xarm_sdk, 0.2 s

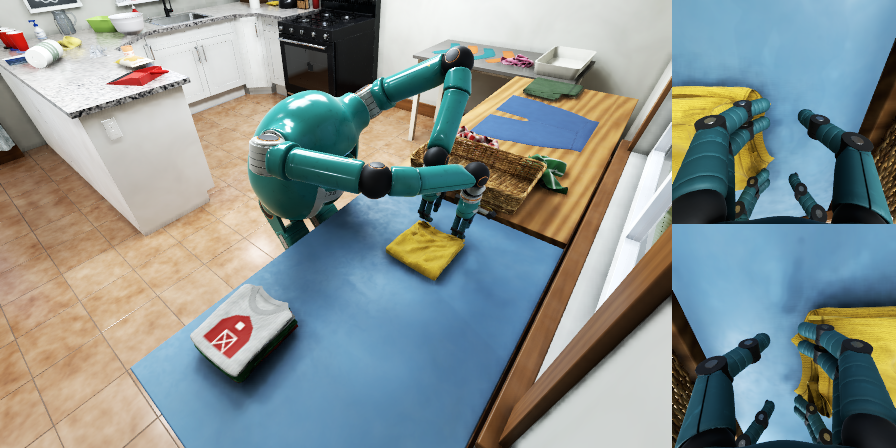R 559 154 818, 1 15 -99, -1 -99 -15, 30, tips 0 -24 145, 12 23 147, -12 23 147. L 437 160 819, 2 17 -99, 4 99 17, 31, tips 0 24 145, 12 -23 146, -12 -23 146. Base. Camera 813 -716 1574, -52 54 -66, 74 68 -3
right.set_servo_cartesian([559.4, 153.7, 817.5, -171.1, -0.4, -0.4])
right.set_gripper_position(205)
right.move_thumb(0.0, -24.3, 145.5)
right.move_index(11.5, 23.2, 146.6)
right.move_middle(-11.5, 23.1, 146.9)
left.set_servo_cartesian([436.7, 159.9, 818.8, 170.4, 1.0, 177.6])
left.set_gripper_position(206)
left.move_thumb(0.0, 24.4, 145.1)
left.move_index(11.5, -23.3, 146.3)
left.move_middle(-11.5, -23.3, 146.4)
base.move(0.0, 0.0, 0.0)

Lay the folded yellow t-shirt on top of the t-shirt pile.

right.set_servo_cartesian([559.8, 160.2, 821.9, -171.0, -0.4, -0.3])
right.set_gripper_position(201)
right.move_thumb(0.0, -24.4, 145.6)
right.move_index(11.5, 23.6, 146.8)
right.move_middle(-11.5, 23.2, 147.0)
left.set_servo_cartesian([436.9, 166.1, 823.1, 170.2, 1.0, 177.7])
left.set_gripper_position(205)
left.move_thumb(0.0, 24.7, 145.0)
left.move_index(11.5, -24.1, 146.3)
left.move_middle(-11.5, -23.4, 146.4)
base.move(0.0, 0.2, 0.0)
